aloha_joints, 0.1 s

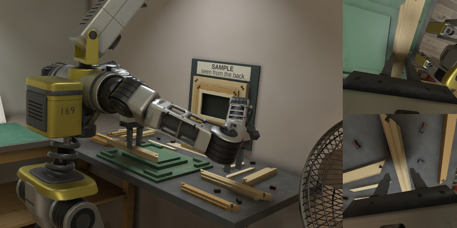R joints 44 64 -39 108 75 -104 122, 404 -348 933, 0 0 -100, -100 -3 0, 54. L joints 93 16 -96 126 -90 84 20, 264 8 945, 0 0 -100, -100 -1 0, 31. Torso joints 416. Base. Camera -638 -1091 1339, 69 70 -19, 72 -69 7
[1.628, 0.280, -1.676, 2.194, -1.578, 1.466, 0.348, 0.28, 0.773, 1.123, -0.674, 1.884, 1.308, -1.807, 2.125, 0.49, 0.416, 0.000, 0.000, 0.000]

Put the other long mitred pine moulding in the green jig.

[1.617, 0.256, -1.683, 2.179, -1.595, 1.457, 0.359, 0.00, 0.773, 1.123, -0.673, 1.885, 1.309, -1.807, 2.125, 0.49, 0.416, 0.000, 0.000, 0.000]
